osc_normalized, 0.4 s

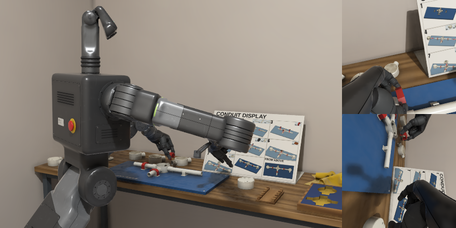R 521 -119 103, 63 -12 -77, 22 98 3, 32, tips 15 15 124, 15 79 125, 6 44 74, -10 41 66, -21 39 60. L 470 182 85, 25 -37 -89, -84 -55 -1, 20, tips 14 -23 124, 14 -71 125, 6 -45 63, -10 -42 56, -22 -41 51. Base. Camera -590 -1275 540, 58 80 -15, 81 -59 -1

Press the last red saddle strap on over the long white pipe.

[0.001, -0.002, -0.001, 0.000, 0.000, 0.000, 0.34, 0.000, 0.000, 0.000, 0.000, 0.000, 0.000, 0.000, 0.000, 0.000, 0.000, 0.000, 0.000, 0.000, 0.000, 0.000, 0.041, -0.462, -0.078, -0.003, -0.001, -0.196, 0.89, 0.010, -0.001, 0.000, 0.000, 0.000, 0.000, 0.000, 0.000, 0.000, 0.000, 0.000, 0.000, 0.000, 0.000, 0.000, 0.000, 0.000, 0.000]
